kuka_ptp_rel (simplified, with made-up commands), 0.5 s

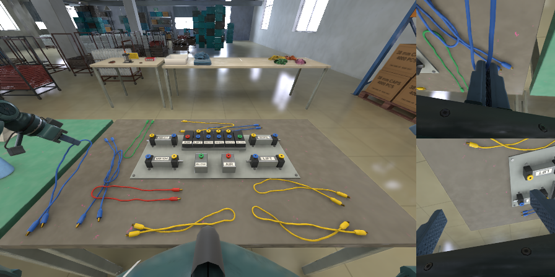R joints 120 93 -77 110 -82 112 -162, 334 -471 340, 34 0 -94, 0 100 0, 110. L joints 44 60 -16 68 73 -84 -31, 543 538 128, 44 -17 -88, 36 93 -1, 3. Torso joints 334. Base. Head 0 39. Camera 115 0 493, 78 0 -63, 0 -100 0

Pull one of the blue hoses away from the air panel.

L: PTP_REL {A1 5.61, A2 -9.95, A3 -6.55, A4 -17.09, A5 -9.37, A6 6.35, A7 -2.68}
L: GRIP(0.4)
